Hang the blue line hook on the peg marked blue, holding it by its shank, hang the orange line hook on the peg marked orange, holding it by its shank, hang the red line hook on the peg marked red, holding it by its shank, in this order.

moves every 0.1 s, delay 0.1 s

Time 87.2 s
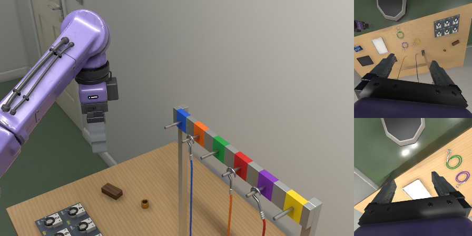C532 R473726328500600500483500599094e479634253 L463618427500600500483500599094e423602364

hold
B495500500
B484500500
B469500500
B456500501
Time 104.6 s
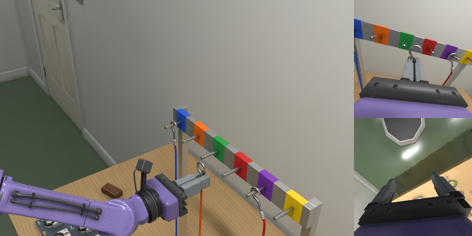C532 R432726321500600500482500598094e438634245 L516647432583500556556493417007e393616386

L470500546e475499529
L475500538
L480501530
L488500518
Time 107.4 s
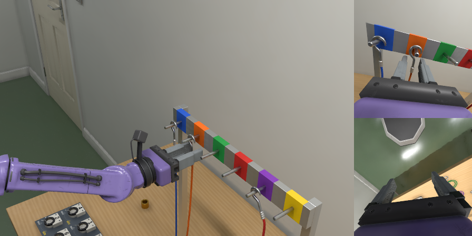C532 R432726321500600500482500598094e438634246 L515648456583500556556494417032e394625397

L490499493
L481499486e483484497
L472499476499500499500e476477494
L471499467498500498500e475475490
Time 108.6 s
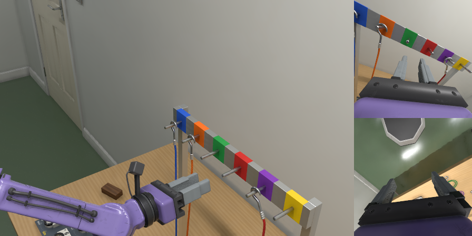C532 R432726321500600500482500598094e438634246 L519648424583500556554472421032e395617384

L535500444488501492500e529517473
L533500448489501492500e526518475
L527500457491501494500
L520500469493500495500
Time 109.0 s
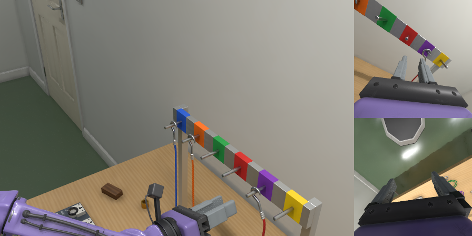C532 R432726321500600500482500598094e438634246 L532647404583500556550455426032e407623374

L511500482
L505500491
hold
L500499499
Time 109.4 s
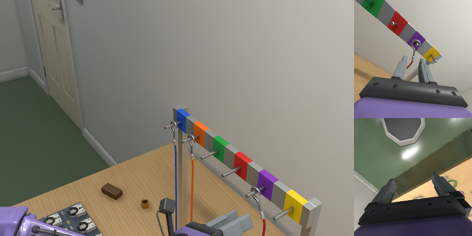C532 R432726321500600500482500598094e438634246 L536647398583500556549450428032e409625371

hold
hold
hold
hold
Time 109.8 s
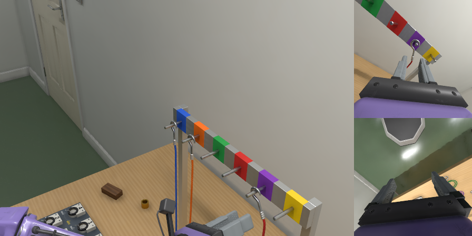C532 R432726321500600500482500598094e438634246 L536647398583500556549450428032e409625371

hold
hold
L508499506
L516498511
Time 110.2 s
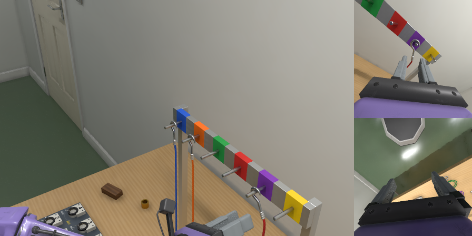C532 R432726321500600500482500598094e438634246 L536647398583500556549450428032e410626371

L524498516
L527499518499500500497
L526500517
L522500515500500500500
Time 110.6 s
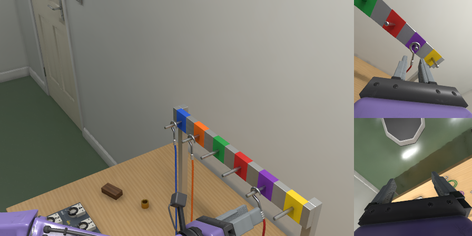C532 R432726321500600500482500598094e438634246 L543647403583500556549450429029e415635372

L515500510
hold
hold
L500499500500500500471
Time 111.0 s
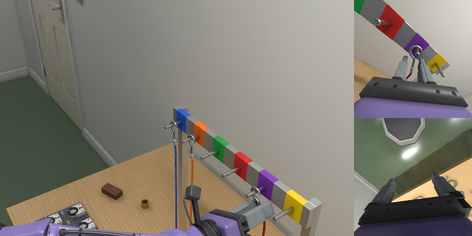C532 R432726321500600500482500598094e438634246 L548647406582500557549450429029e419642372

hold
hold
hold
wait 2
L499497499
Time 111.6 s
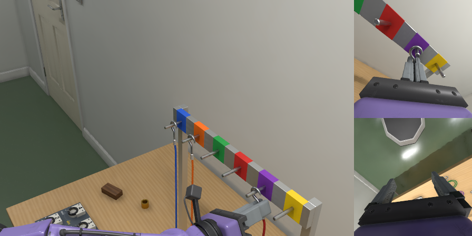C532 R432726321500600500482500598094e438634246 L548647406582500557549450429007e419642372

L496496497
L486496491
L475497486501500500500
L466499491505500503500
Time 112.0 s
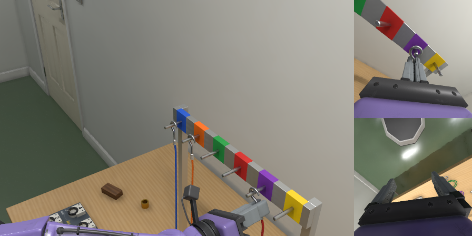C532 R432726321500600500482500598094e438634246 L546646405583500556549450429007e417639372

L462499503511500507500e471458505
L465501518516500511500e474466507
L471502529519500513500
L475503535520500514500
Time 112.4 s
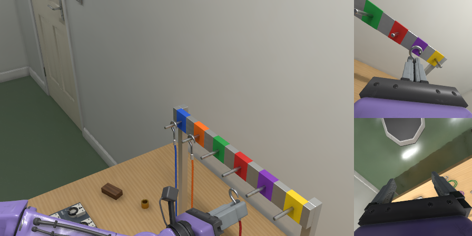C532 R432726321500600500482500598094e438634246 L533646407583500556553466422007e407624374

L478503536520500513500
L481502530517500511500
L485501523513500509500
L491500514
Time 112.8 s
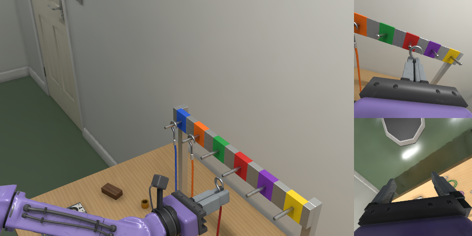C532 R432726321500600500482500598094e438634246 L527646417583500556555490417007e402620378

L496501507504500503500
hold
hold
hold
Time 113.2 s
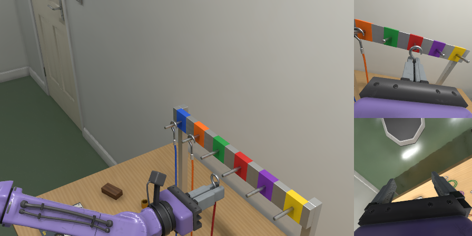C532 R432726321500600500482500598094e438634246 L526647419583500556556494417007e402619378

hold
hold
L501499501
L508499506500499500500
